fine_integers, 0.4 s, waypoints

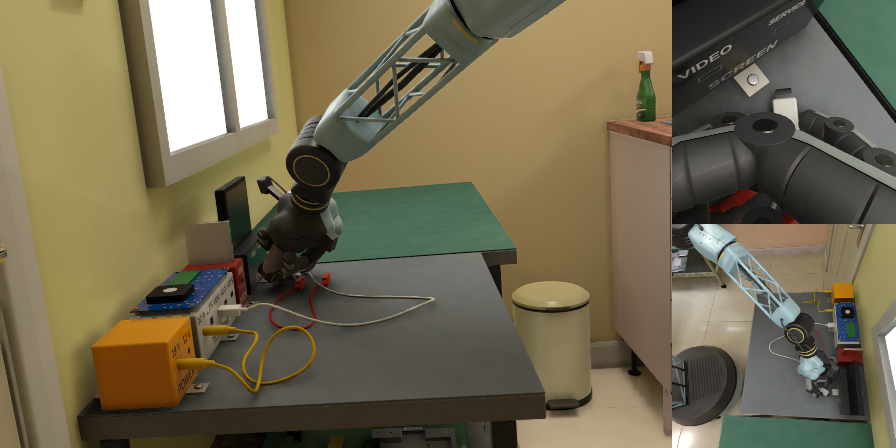R 821 -380 817, 11 -64 -76, -86 -45 25, 13, tips 0 -16 165, 30 -54 60, 0 20 178, -30 -55 59. Camera 1006 782 1126, -22 -96 -20, -97 24 -10
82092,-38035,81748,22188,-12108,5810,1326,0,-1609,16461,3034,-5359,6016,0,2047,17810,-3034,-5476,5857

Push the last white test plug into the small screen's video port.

82102,-38031,81736,22188,-12108,5811,0,0,-509,15961,3034,-5258,6004,0,988,17421,-3034,-5448,5764
